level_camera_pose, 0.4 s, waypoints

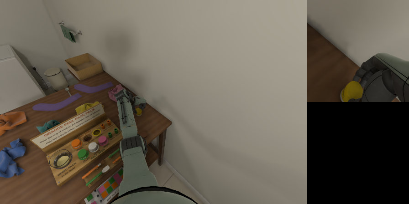R -112 760 700, 1 100 0, 67 0 75, 40, tips 19 25 148, 31 85 150, 7 83 149, -14 51 67. Base. Head 0 44. Camera 814, 0 70 72, 100 0 0
R472690425501600500567500575040t500500500i500500500m500500500r500500500 B500500500 E500500

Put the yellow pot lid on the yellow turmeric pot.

R472690425501600500567500575042t500499500i500501500m500501500
